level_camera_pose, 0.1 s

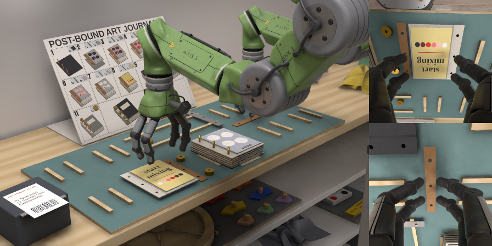R 181 585 1513, 0 100 0, 67 0 -74, 19, tips 19 -17 146, 18 17 146, -18 17 146, -18 -18 146. L -62 540 1154, 0 100 0, -74 0 -67, 76, tips 18 46 147, 18 -46 147, -18 -46 147, -18 46 147. Base. Camera 626, -1 38 92, 100 2 0
R545646628500600500567500426019t500500500i500500500m500500500r500500500 L485635538500600500426500433076t500500500i500500500m500500500r500500500 B500500500

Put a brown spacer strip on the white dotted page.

R545650628500600500567500426019i500501500 L485635538500600500426500433077
